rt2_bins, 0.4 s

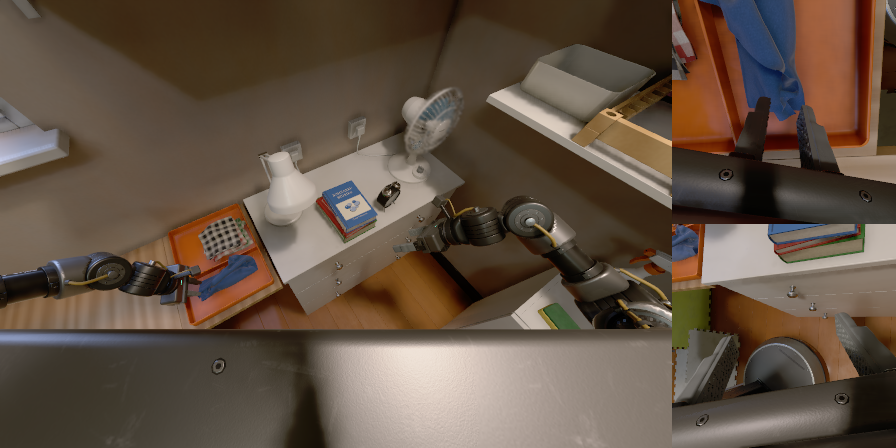R 433 -209 249, 23 60 -76, 69 -65 -30, 90. L 334 470 89, 17 -7 -98, -97 -17 -15, 26. Base. Head 0 58. Camera 119 0 845, 53 0 -85, 0 -100 0

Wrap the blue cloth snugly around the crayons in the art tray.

0 128 128 128 128 128 128 46 148 123 134 116 152 175 183 128 128 128 128 128
